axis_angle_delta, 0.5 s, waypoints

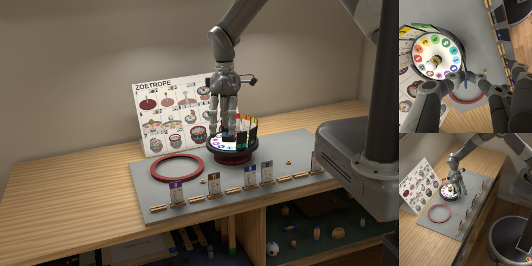R 565 276 951, -4 2 -100, -92 38 4, 0, tips 0 -11 175, 30 94 176, 0 9 177, -30 95 176. Base. Camera -548 529 1414, 91 -13 -40, -17 -98 -7

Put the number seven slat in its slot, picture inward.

position: 0.0 -0.1 -2.7; rotation: 0.69 -0.54 -0.49 0.5; thumb: 0.0 2.0 -1.0; index: 0.0 0.0 0.0; middle: 0.0 -3.1 -1.8; ring: 0.0 0.1 0.0
base: 0.0 0.0 0.0
